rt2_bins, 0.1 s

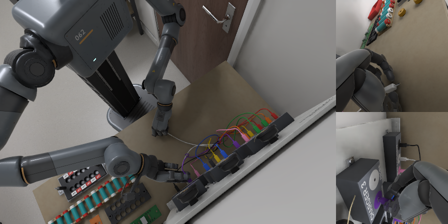R 582 -218 240, 87 48 -9, -5 -10 -99, 1, tips 17 38 123, 24 56 125, 6 54 125, -14 42 57. L 379 -93 4, 21 -4 -98, -19 98 -8, 10, tips 18 -28 108, 26 -65 109, 6 -44 75, -13 -40 67. Base. Camera 587 -229 911, -25 23 -94, 82 56 -8

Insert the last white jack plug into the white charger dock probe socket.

0 129 127 129 120 131 128 255 128 128 128 128 128 128 128 128 128 128 128 128 128 128 127 128 128 128 227 128 128 128 128 128 128 128 128 128 128 128 128 128 128 128
